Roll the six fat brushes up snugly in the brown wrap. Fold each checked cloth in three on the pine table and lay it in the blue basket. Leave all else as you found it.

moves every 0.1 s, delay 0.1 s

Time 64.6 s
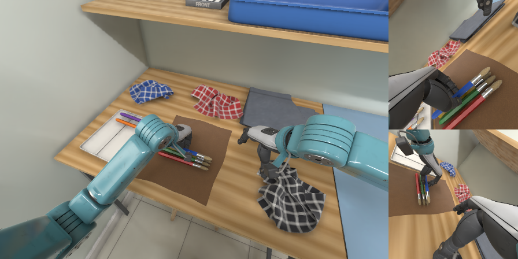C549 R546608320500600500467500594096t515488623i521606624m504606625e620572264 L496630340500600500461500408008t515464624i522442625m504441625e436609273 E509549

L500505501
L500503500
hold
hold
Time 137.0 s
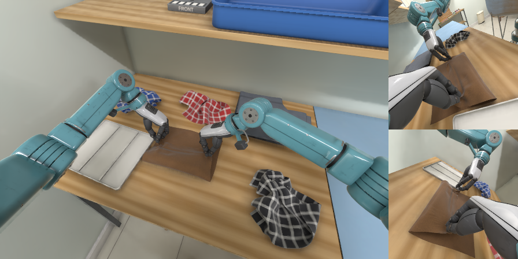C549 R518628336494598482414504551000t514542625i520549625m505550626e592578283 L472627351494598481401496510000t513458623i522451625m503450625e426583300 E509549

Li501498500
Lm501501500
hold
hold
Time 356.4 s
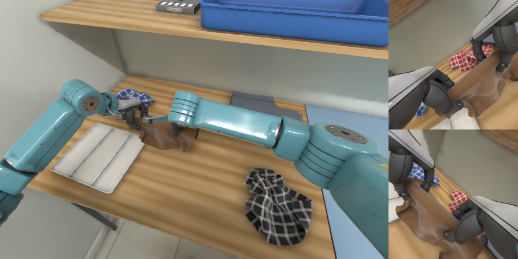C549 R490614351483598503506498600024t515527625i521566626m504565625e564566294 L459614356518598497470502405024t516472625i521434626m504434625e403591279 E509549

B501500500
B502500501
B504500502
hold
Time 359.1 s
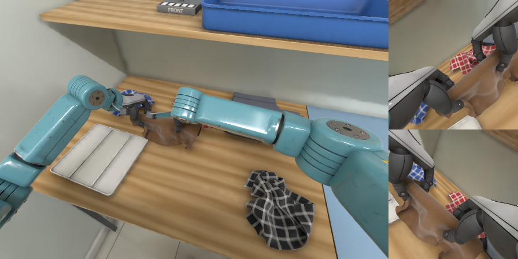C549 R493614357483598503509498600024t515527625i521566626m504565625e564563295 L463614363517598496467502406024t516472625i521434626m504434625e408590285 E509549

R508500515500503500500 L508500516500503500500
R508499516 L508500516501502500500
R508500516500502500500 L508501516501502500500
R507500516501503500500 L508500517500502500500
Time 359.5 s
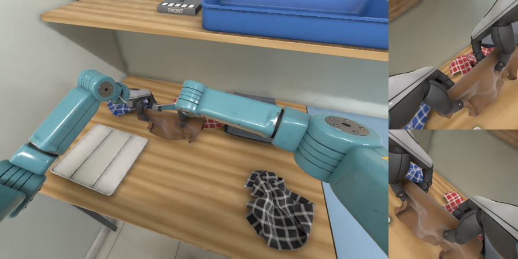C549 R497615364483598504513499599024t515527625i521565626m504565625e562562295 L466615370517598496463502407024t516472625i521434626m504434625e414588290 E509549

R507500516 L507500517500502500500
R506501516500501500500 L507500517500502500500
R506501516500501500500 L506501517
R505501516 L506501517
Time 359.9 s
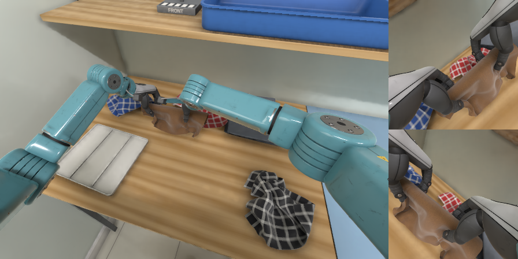C549 R500615371483598504515498599024t515527625i521565626m504565625e558562295 L469615378517598495461502408024t516472625i521433626m504434625e420586296 E509549

R505501516 L505501517
R505501517 L505501517
R504501517 L505501517
R504503515 L505502517
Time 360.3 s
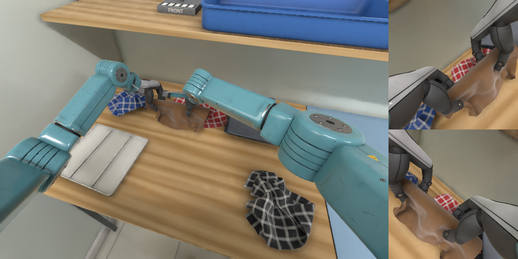C549 R502616378483598504515498599024t515527625i521565626m504565625e552560294 L471616385517598495461502408024t516472625i521434626m504434625e426582301 E509549

R503505511 L505503515
R501508505 L503506510
R500511500 L501510504
R499514496 L499513498
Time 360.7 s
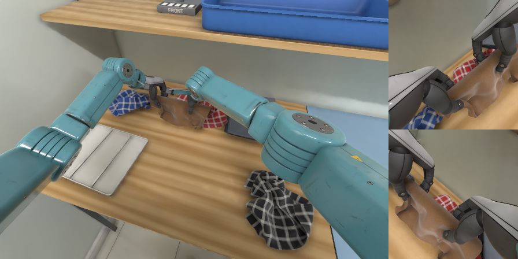C549 R502619381483598504516498599024t515527625i521566626m504565625e546560293 L472618390517598495461502408024t516472625i521434626m504434625e430580303 E509549

R498514494 L498515494
R497513490 L497514491
R496511488 L496512488
R496509486 L496510486
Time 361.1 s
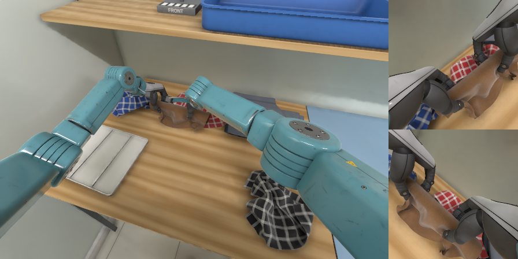C549 R501624378483598505516498599024t515527625i521566626m504565625e549564293 L472624387517598495461502408023t516472625i521434626m504434625e427585300 E509549

R496507485e516505501 L496508485
R496506485 L496507484
R496506485 L495507484
R496506485 L495506485
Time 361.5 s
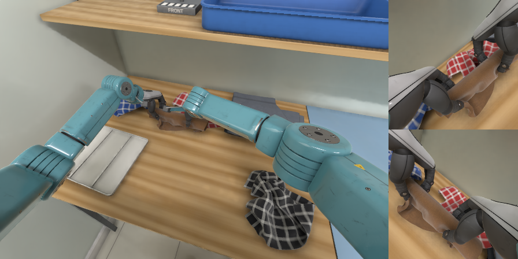C549 R499628371483598505516498599024t515527625i521566626m504565625e555567293 L469627379517598495461502408023t516472625i521434626m504434625e422589294 E509549

R497505487 L496505486
R498503491 L497503490
R498502494 L498502494
hold
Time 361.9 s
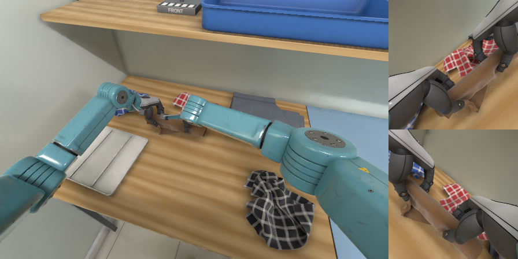C549 R498629367483598505516498599024t515527625i521566626m504565625e558569293 L468629375517598495461502408023t516472625i521434626m504434625e419591291 E509549

L500500499
hold
hold
hold
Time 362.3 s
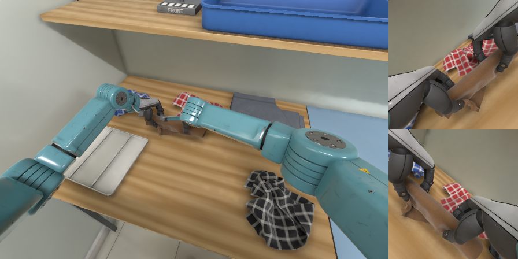C549 R498629366483598505516498599024t515527625i521566626m504565625e558569292 L468629375517598495461502408023t516472625i521434626m504434625e419591291 E509549

hold
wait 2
R500500499 L500501500
R500501499 L500502499
R499503498 L499503498500501500500
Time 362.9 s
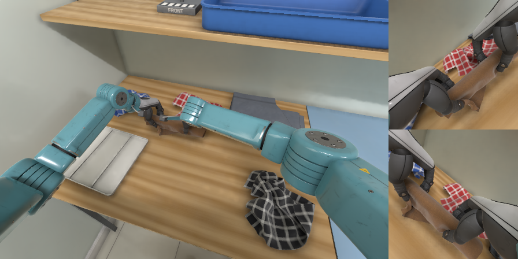C549 R498629366483598505516498599024t515527625i521566626m504565625e558569292 L468629375517598495461502408023t516472625i521434626m504434625e419592290 E509549

R498503497 L498503497
R498503495 L498504496
R499504494 L499504495
R499504495 L499503494
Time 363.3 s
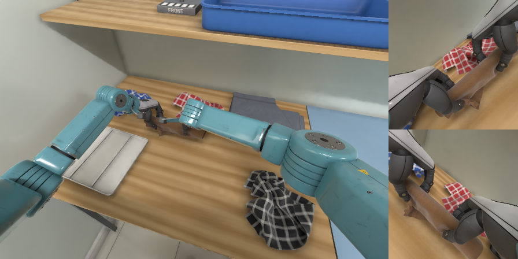C549 R498631364483598505516498599024t515527625i521566626m504565625e558570292 L468631373517598495460502408023t516472625i521434626m504434625e418592289 E509549

R498503495499499500500 L498503494
R498503494 L498503494
R498503494 L498503494
R498502494 L498503494
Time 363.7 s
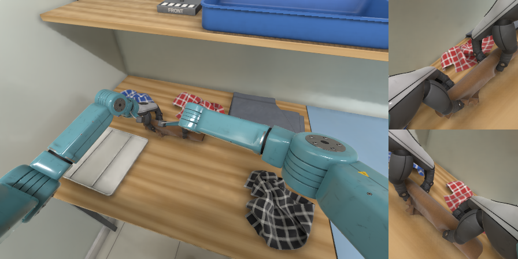C549 R497632362483598504515499599024t515527625i521566626m504565625e559571292 L467632370517598495460502408024t516472625i521434626m504434625e416593287 E509549

R498502494 L498503494
R499503494 L499502494
R499503495 L499502495
R499502496 L499503496
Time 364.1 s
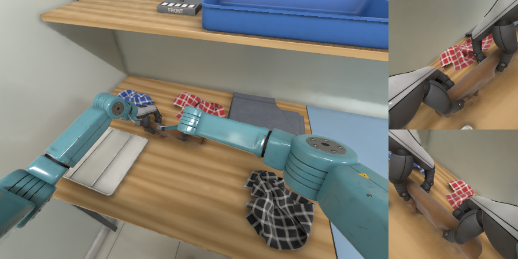C549 R496633360483598504515498599024t515527625i521566626m504565625e560572291 L466633368517598495461502408024t516473625i521434626m504434625e415594285 E509549

L499502497
hold
R500502499
hold
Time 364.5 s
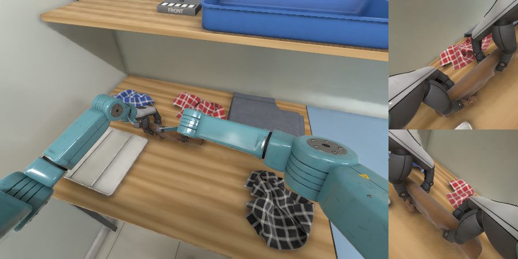C549 R496633359483598504515499599024t515527625i521566626m504565625e560572291 L466633367517598495460502408024t516473625i521433626m504434625e414595284 E509549

hold
hold
R500501501 L500501501m500501500
R500501502t500502499i500498499m500501500 L500501502t499499499m500500501
R500501502t500498499i500502499m500503500 L501501503t499502500i500498500m500497501
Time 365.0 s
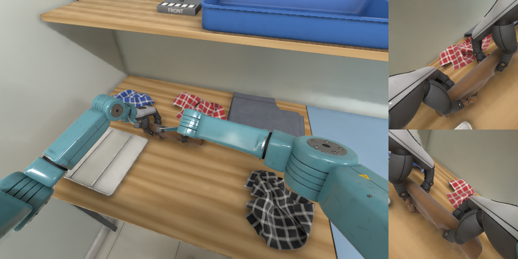C549 R496633359483598504515499599024t516526625i521566626m504565625e560572291 L466634368517598495460502408024t516473625i521433626m504434625e415594285 E509549

R501501503t500500499 L501501503m500498500
R501501503t499495500i500507500m500506500 L501501503t500505500i500494500m500493500
R501500503t499496500i500504500m500503500 L501500502t500502500i500498500m500498500
Rt500494500i500506500m500506500 L501500502t500507500i500495500m500494500
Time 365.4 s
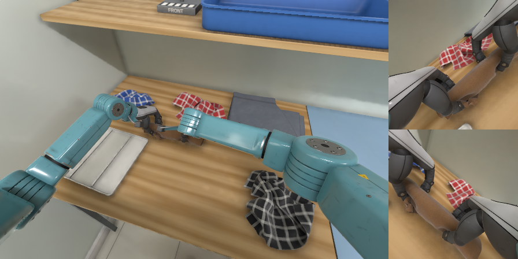C549 R496634360483598504515499599034t515522624i521571625m504571625e559572291 L466634369517598495460502408034t515477625i521429626m504429626e416594285 E509549

R501499502t500498500i500502500m500503500 L501500503t500501500i500499500m500499500
R501500503t500495500i500505500m500505500 Lt500505500i500495500m500495500
R501500503t500498500i500502500m500502500 L501499502t500501500i500499500m500499500
R500500503t500495500i500505500m500505500 L501499503t500506500i500494500m500494500
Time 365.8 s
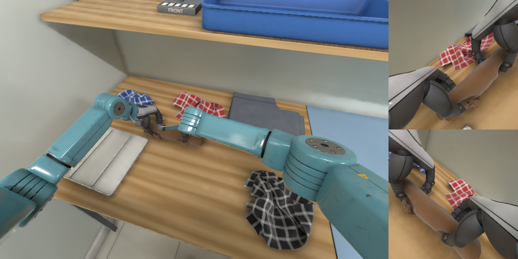C549 R497634361483598504515499599042t515518624i521575625m504575625e559572291 L467634369517598495460502408040t515481625i521426626m504425626e416594286 E509549

R500499502t500498500i500502500m500502500 L501500503t500501500i500499500m500499500
R501500502t500495500i500505500m500505500 L501500502t500506500i500494500m500494500
R501500503t500498500i500502500m500502500 L501500502t500501500i500499500m500499500
Rt500495500i500505500m500505500 L500500503t500506500i500494500m500494500
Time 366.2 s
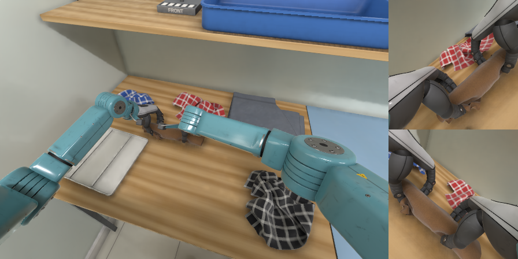C549 R497634362483598504515499599050t515514624i521580625m504580625e558572291 L467634371517598495460502408049t515485625i521421626m504421626e417594287 E509549

R500500502t500498500i500502500m500502500 Lt500501500i500499500m500499500
Rt500495500i500505500m500505500 L500500501t500506500i500494500m500494500
hold
hold
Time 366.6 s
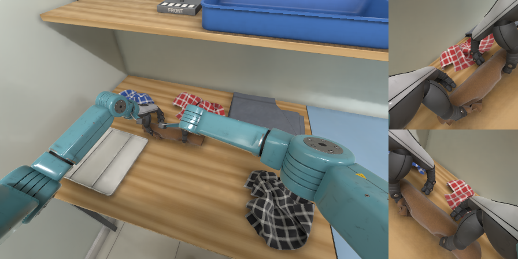C549 R497634363483598504515499599060t515510624i521585625m504585625e558572291 L467634371517598495460502408060t515490625i521416626m504415626e417594287 E509549

hold
hold
Rt500498500i500502500m500502500 Lt500503500i500497500m500498500
Rt500497500
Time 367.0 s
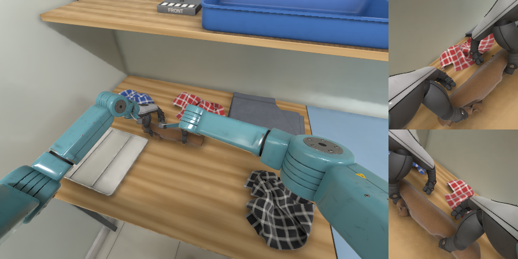C549 R497634363483598504515499599062t515509624i521585625m504586625e558572291 L467634371517598495460502408063t515492625i521414626m504414626e417594287 E509549

Ri500502500m500502500
hold
Rt500498500i500502500m500502500 Lt500503500i500498500m501497500
Rt500497500i500503500m500503500
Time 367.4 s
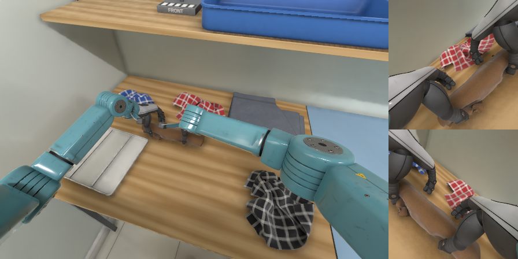C549 R497634363483598504515499599067t515506624i521588625m504588625e558572291 L467634371517598495460502408068t515495625i521411626m504412626e417594287 E509549

hold
hold
hold
hold
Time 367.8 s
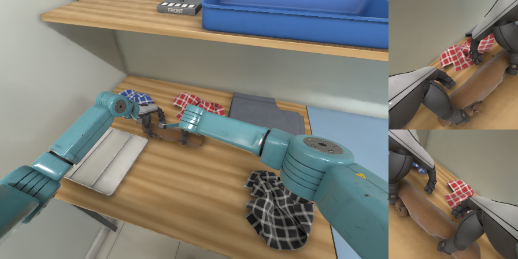C549 R497634363483598504515499599072t515503624i521590625m504590625e558572291 L467634371517598495460502408072t515497625i521410626m505410626e417594287 E509549

hold
hold
hold
hold
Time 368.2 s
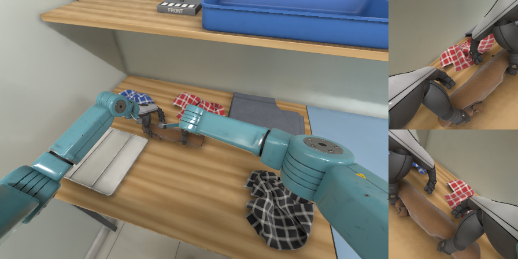C549 R497634363483598504515499599072t515503624i521590625m504590625e558572291 L467634371517598495460502408072t515497625i521410626m505410626e417594287 E509549

hold
hold
hold
hold
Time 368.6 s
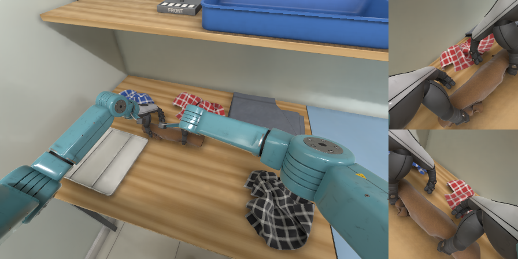C549 R497634363483598504515499599072t515503624i521590625m504590625e558572291 L467634371517598495460502408072t515497625i521410626m505410626e417594287 E509549

R500499498 L500500498
R499497495e505497502 L499498496
R498492494e506495503 L498495495
R499487495e506494503 L499492495
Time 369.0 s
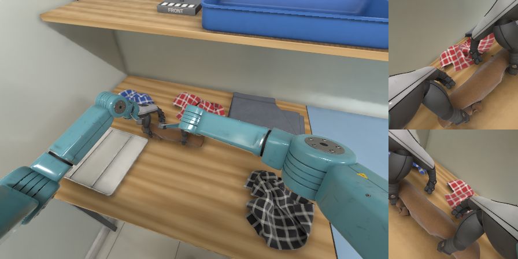C549 R497633361483598504515499599072t515503624i521590625m504590625e560571292 L467633370517598495460502408072t515497625i521410626m505410626e416594286 E509549

R500482497e507492503 L499489496
R500479498e506491504 L499486498
R500478499e506490504 L500484499
R501480497e507491504 L500483499
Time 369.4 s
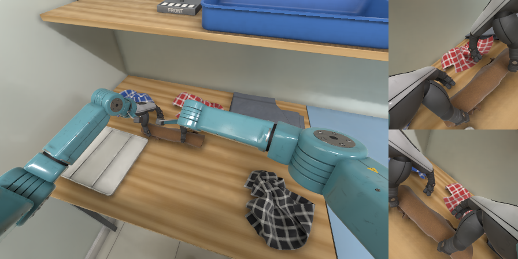C549 R497624360483598504515499599072t515503624i521590625m504590625e562567293 L466627369517598495460502408072t515497625i521410626m505410626e415592287 E509549

R505485492500499499500e512493502 L500483499
R509491487500498498500 L499484498
R513494485500497497500 L498487495500501501500
R513496483499497496500 L496491492501502503500
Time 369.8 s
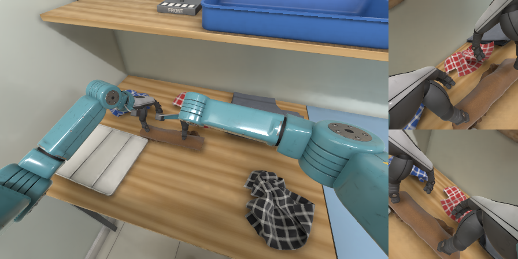C549 R500619355485599504512498599072t515503624i521590625m504590625e569565294 L466621368516599495460502408072t515497625i521410626m505410626e413591287 E509549

R513496483499497496500 L495493489501503503500
R513496483499496497500 L494495486501504503500
R514497483499496497500 L493496486501504504500
R514497483499497497500 L494496486501504504500
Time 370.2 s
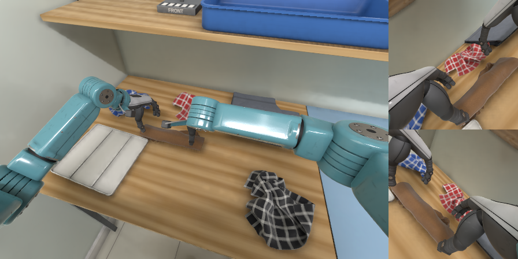C549 R506617348490599502507498600072t515503624i521590625m504590625e577565293 L463618362511599496455502411072t515497625i521410626m505410626e408590285 E509549

R514496483499497496500 L493495486502504504500
R513496483499497496500 L493496486502504504500
R513497482499497497500e515494498 L493496486501504504500
R514497483499497497500 L494496486501504504500
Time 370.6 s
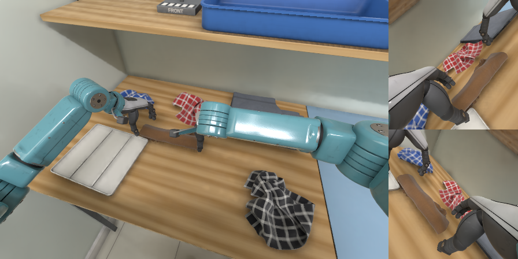C549 R512616340495600501503499600072t515503624i521590625m504590625e584563292 L460616356505600499450501413072t515497625i521410626m505410626e404589281 E509549

R513497485499497497500 L495496487501504503500
R510497486499498497500 L495496489501503503500
R507498490500498498500 L496497492500502502500
R505499494500499498500 L497499494500502502500
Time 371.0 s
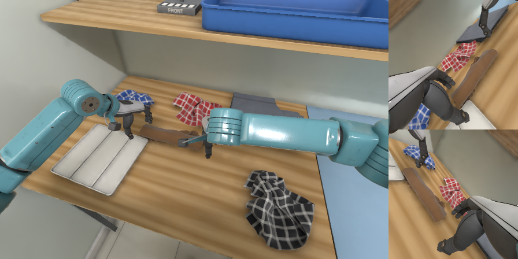C549 R517614334499600501499499600072t515503624i521590625m504590625e589562291 L458615352501600500446500416072t515497625i521410626m505410626e400588279 E509549

R503500497
hold
hold
hold
B497499498
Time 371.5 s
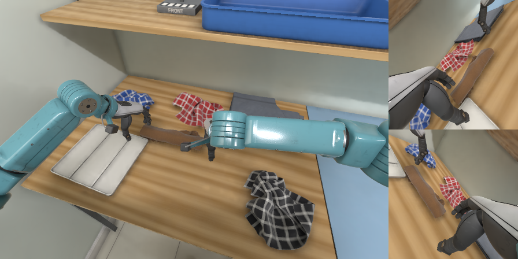C549 R518614334500600501499499600072t515503624i521590625m504590625e590562291 L457615351500600500445500416072t515497625i521410626m505410626e399587279 E509549

B486495493
R500499499 L500499499 B472489486
B459485479
B451482475
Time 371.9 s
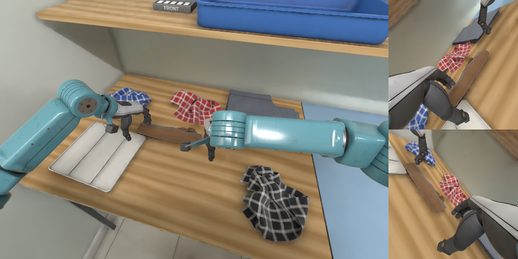C549 R518614334500600500499500600072t515503624i521590625m504590625e589562291 L457615351500600500445500416072t515497625i521410626m505410626e399587278 E509549

B449482473
B452483475
B460485479
B471489485
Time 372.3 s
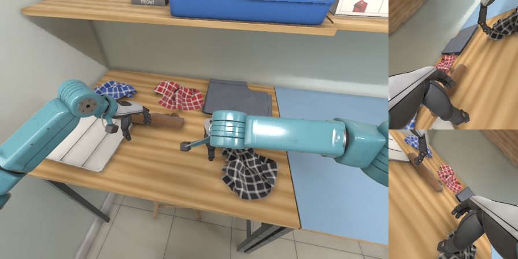C549 R517614334500600501499499600072t515503624i521590625m504590625e589562291 L457614351499600500445500416072t515497625i521410626m505410626e399587279 E509549

B485495492
hold
hold
hold
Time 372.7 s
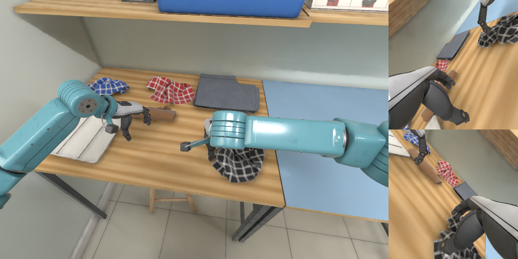C549 R518614334500600501499499600072t515503624i521590625m504590625e590562290 L457615351500600500445500416072t515497625i521410626m505410626e399587278 E509549

hold
hold
hold
Rt501501500i500499500m500499500 L501500500t500501500i500497500
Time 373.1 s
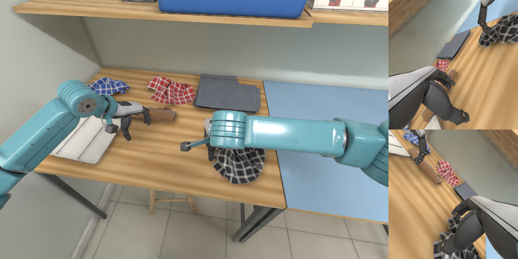C549 R518614334500600501499499600072t515503624i521590625m504590625e590562291 L457615351500600500445500416072t515497625i521410626m505410626e399587279 E509549

R503500499500499500500t501507500i500493500m500494500 L506500501t500495500i500503500m500506500
R506499498500497500500t500512500i500487500m500488500 L512500502t500490500i500509500m500512500
R510499497500495500500t500512500i500487500m500488500 L521501503t500490500i500508500m500512500
R514499495500494500500t500502500i500499500m500499500 L529502504500499500500t500490499i500508499
